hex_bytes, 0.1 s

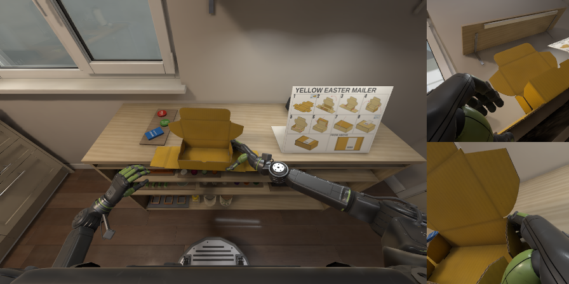R 60 523 381, -92 39 7, 4 -11 99, 96, tips 16 -22 117, 22 120 114, 5 115 121, -12 113 119, -28 110 98. L -278 533 278, 60 40 70, -28 92 -28, 39, tips 15 -20 125, 21 -74 126, 4 -74 126, -12 -74 122, -27 -76 109. Base. Head 0 49. Camera 1406, 0 75 66, 100 0 0

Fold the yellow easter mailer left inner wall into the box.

8008008008008008000008008008008008008008008008008008008008008008007EA8A887987D7507BE97D800800800800800800800800800800800800800800800800800800800800
